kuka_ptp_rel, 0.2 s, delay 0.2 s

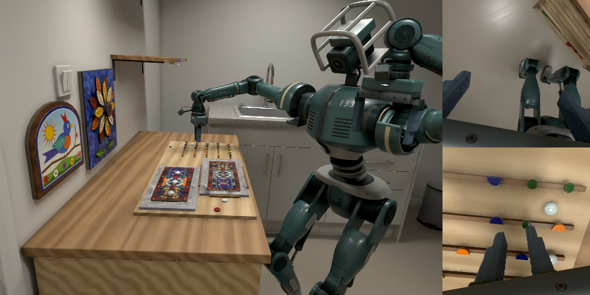R joints 46 103 -58 92 -80 78 4, 308 -598 59, 0 2 -100, -23 -97 -2, 25. L joints 130 65 -91 113 -58 115 -125, 329 292 307, 0 0 -100, 0 -100 0, 110. Torso joints 337. Base. Camera 995 629 449, -54 -79 -29, -84 55 5

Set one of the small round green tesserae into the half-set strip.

R: PTP_REL {A1 -0.02, A2 0.03, A3 -0.07, A4 -0.03, A5 0.03, A6 -0.09, A7 -0.06}
